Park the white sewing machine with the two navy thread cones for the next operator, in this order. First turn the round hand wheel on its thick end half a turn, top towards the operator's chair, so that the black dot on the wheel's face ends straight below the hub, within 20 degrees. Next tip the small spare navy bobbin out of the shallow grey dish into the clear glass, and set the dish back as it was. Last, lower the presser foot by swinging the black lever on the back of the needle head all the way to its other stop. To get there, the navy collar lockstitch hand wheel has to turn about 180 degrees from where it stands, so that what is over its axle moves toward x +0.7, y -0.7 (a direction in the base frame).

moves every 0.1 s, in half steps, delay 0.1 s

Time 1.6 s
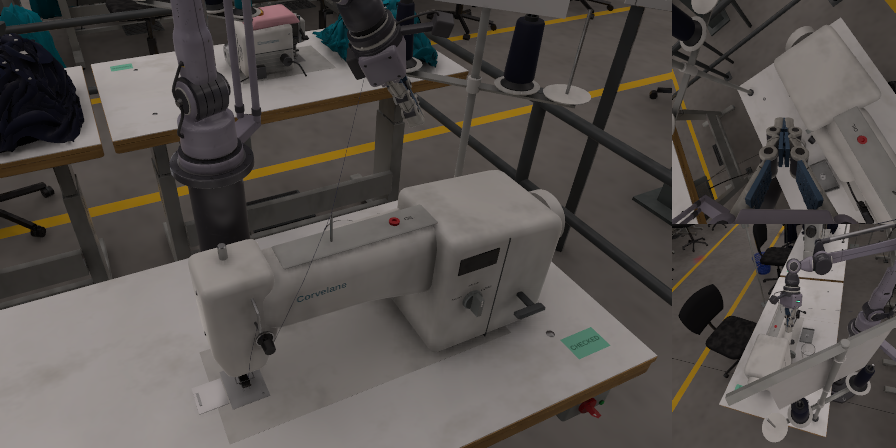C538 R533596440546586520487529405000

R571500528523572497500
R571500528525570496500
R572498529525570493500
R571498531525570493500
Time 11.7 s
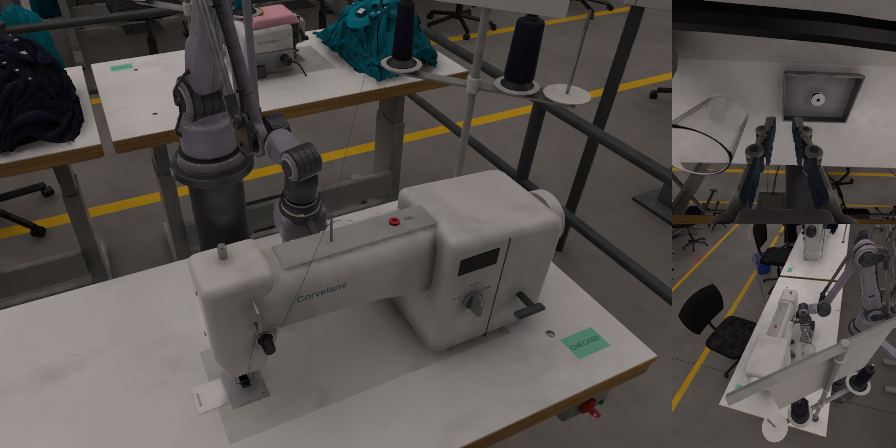C538 R486669435494599514410501457022

R500508497
hold
hold
R502522499501502502500
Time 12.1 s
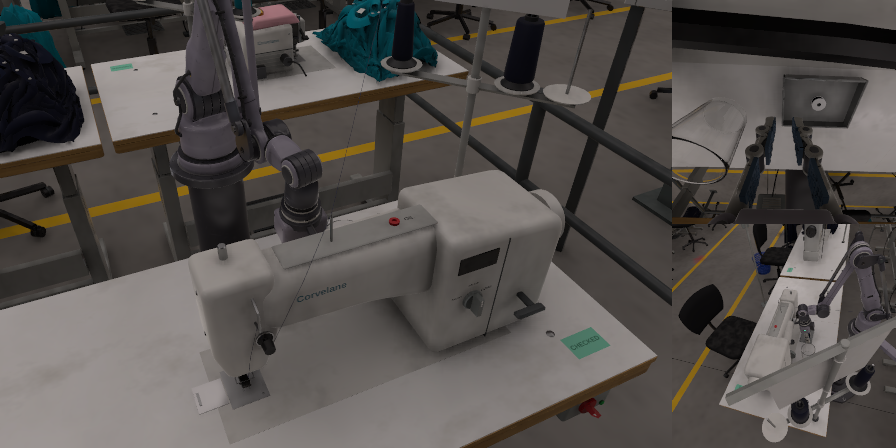C538 R486671434494599514410500457022

R505540496501504502500
R505536496
R502522499
R498510501
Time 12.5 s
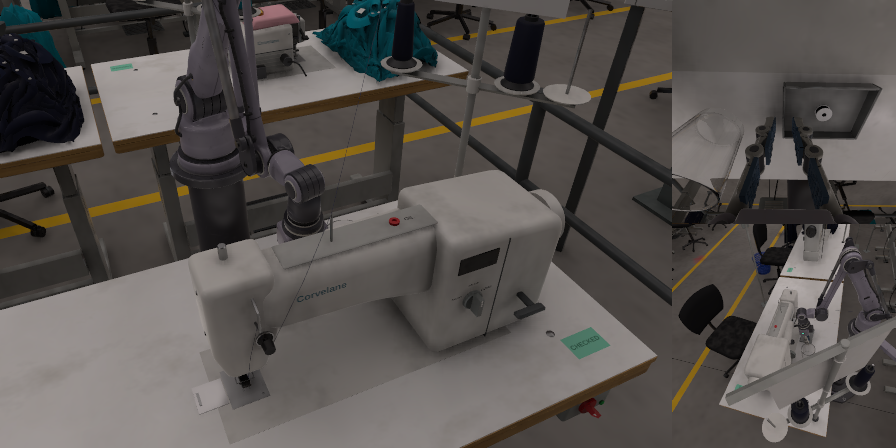C538 R486677434493599515409500459022

hold
R500500500
R500500500500500500478
hold
hold
